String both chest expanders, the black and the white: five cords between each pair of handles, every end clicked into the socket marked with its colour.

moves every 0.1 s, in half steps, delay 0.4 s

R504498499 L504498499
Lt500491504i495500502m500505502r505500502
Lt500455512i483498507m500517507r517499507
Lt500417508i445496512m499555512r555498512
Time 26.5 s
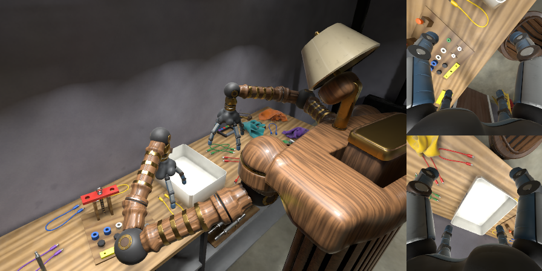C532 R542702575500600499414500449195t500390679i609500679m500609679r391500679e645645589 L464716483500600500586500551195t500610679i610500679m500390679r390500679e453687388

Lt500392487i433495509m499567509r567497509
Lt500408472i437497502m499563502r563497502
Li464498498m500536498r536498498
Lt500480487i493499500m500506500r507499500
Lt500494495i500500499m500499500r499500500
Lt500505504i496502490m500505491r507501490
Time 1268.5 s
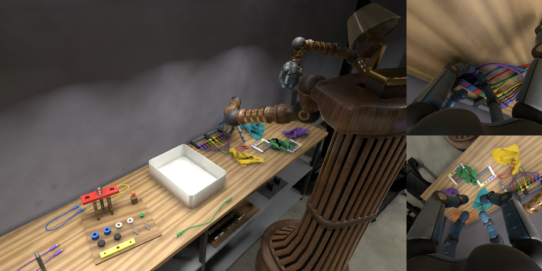C532 R648664675500600500421500562044t500468678i531500679m500531678r468500679e750611691 L562781705487598486575501434163t500648655i512502678m500466632r483502678e556691613

hold
hold
hold
hold
hold
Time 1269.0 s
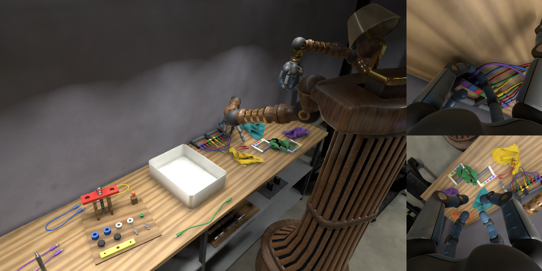C532 R648664675500600500421500562044t500468678i531500679m500531678r468500679e750611691 L562781706488598486575500433163t500648655i512503678m500466632r483503678e556691614

hold
L496498503
L497498505500502502500
L497496505
hold
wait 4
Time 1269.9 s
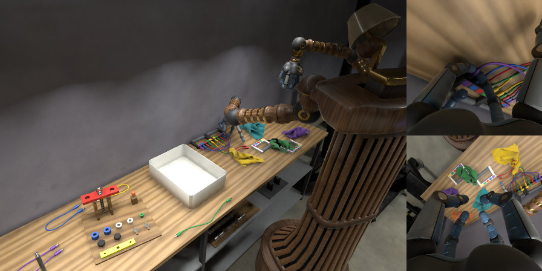C532 R648664675500600500421500562044t500468678i531500679m500531678r468500679e750611691 L562781706487598486574500433163t500648655i512504678m500466632r483504678e557690615

hold
L496498503
L495498505
hold
hold
L496498503
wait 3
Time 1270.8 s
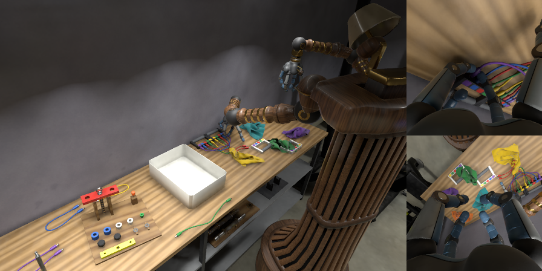C532 R648664675500600500421500562044t500468678i531500679m500531678r468500679e750611691 L561781707487598486574500433163t500648655i512504677m500466632r483505678e557690615

hold
L494498503
hold
L492498503
L493498505
hold
L498498502502502500500
L498498500
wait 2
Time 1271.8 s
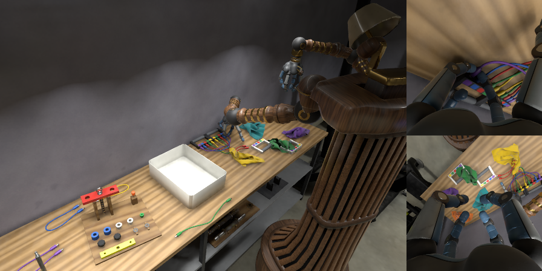C532 R648664675500600500421500562044t500468678i531500679m500531678r468500679e750611691 L561781707487598486574500433163t500648655i511504677m500466632r483506678e557690615

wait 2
L495500505
L493500507
hold
Lr515492492
hold
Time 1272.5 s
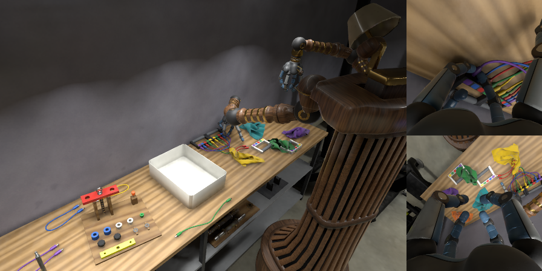C532 R648664675500600500421500562044t500468678i531500679m500531678r468500679e750611691 L560781707487598486573500432163t500648655i511504677m500466632r483506678e557690615

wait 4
L500498500
L502498498e501494504
L503498495
L503498495
L503498495
hold
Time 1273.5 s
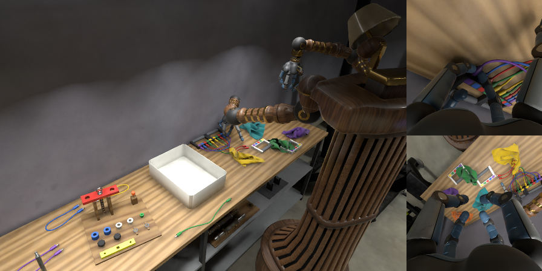C532 R648664675500600500421500562044t500468678i531500679m500531678r468500679e750611691 L560781708487598486574500432163t500648655i511503677m500466632r483506678e557689615

hold
Li508500501r499496501
Lr499493502
Li508500501r498491502
L502500500i508500500r498489502
Li502500499r497490501
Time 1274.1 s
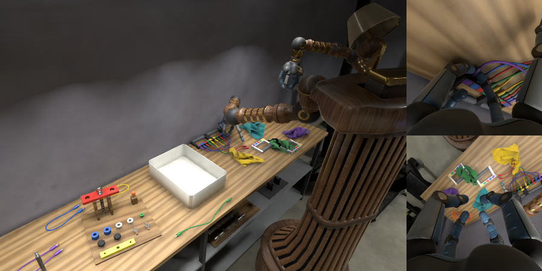C532 R648664675500600500421500562044t500468678i531500679m500531678r468500679e750611691 L561781707487598487573500432163t500648655i511501677m500466632r483503678e556689615

Li500500499
Li498500500r498495500
Li498500500r498499499
Lr498502499
Lr499505499
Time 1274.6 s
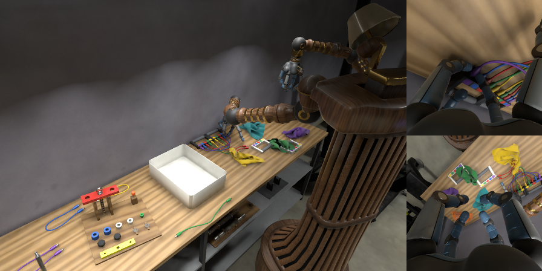C532 R648664675500600500421500562044t500468678i531500679m500531678r468500679e750611691 L561781707487598486574500432163t500648655i521501677m500466632r483497680e556689615

Lr499506500
Lr500507501
Lr500507502
Lr503504501
L509500493r504500501
L514500486r504495500
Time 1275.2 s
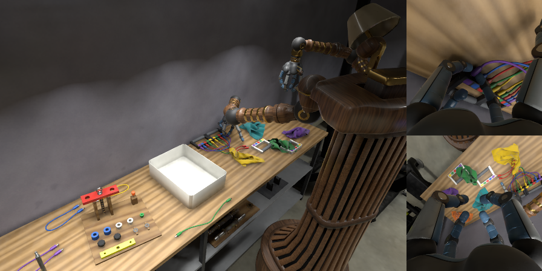C532 R648664675500600500421500562044t500468678i531500679m500531678r468500679e750611691 L560781707487598487574501432163t500648655i519501677m500466632r482500678e556689615

L519500481r502492499
L521500479r499491499
L517500479505504495500r494495500
L510498482510508488500r492501501
L504500485512510486500r492510501
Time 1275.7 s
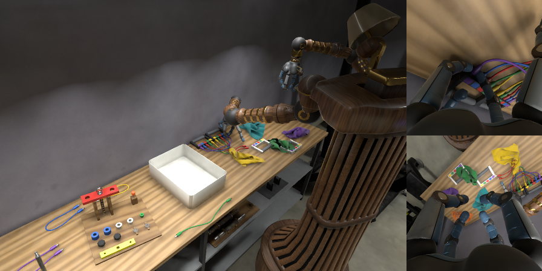C532 R648664675500600500421500562044t500468678i531500679m500531678r468500679e750611691 L561781706487598487574501432163t500648655i519501677m500466632r485502679e556690614

L500500488512508486500r491513502
L501500494507506491500r493513503
Lr497510503
Lr506502500
Lr508493500
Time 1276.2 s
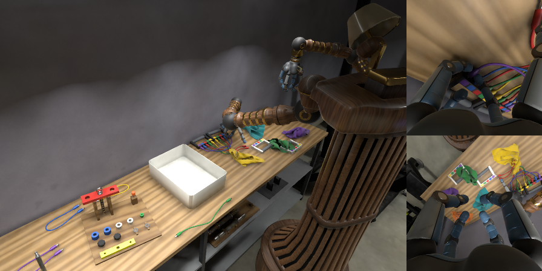C532 R648664675499600500421500562044t500468678i531500679m500531678r468500679e750611691 L565781702492599494570501428163t500648655i519501677m500466632r482496678e551694604

Lr507491498
Lr506487497
Lr505487496
Lr502488496
Lr499494498
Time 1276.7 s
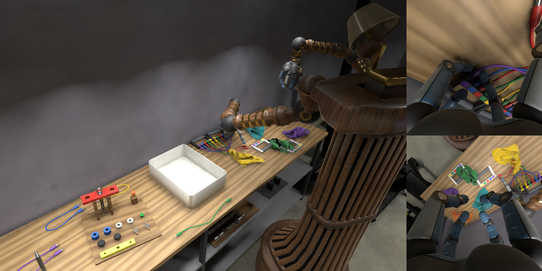C532 R648665675500600500421500562044t500468678i531500679m500531678r468500679e750611691 L565781701496600497568500427163t500648655i519501677m500466632r482505680e550695601

Lr494504501
Lr490512505
Lr490513506
Lr495513504
Lr500510502
